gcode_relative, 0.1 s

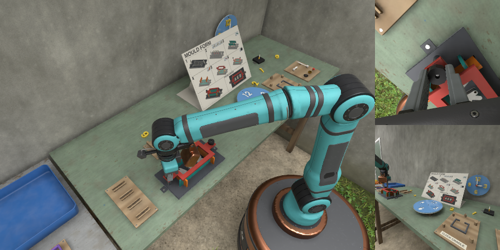R 453 512 77, 0 -1 -100, 91 -42 0, 25. Camera 16 838 910, 50 -48 -72, -68 -73 1

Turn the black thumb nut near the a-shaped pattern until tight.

G91 G1 X0.1 Y-0.1 Z0.0 A0.0 B0.0 C0.0 S34.9
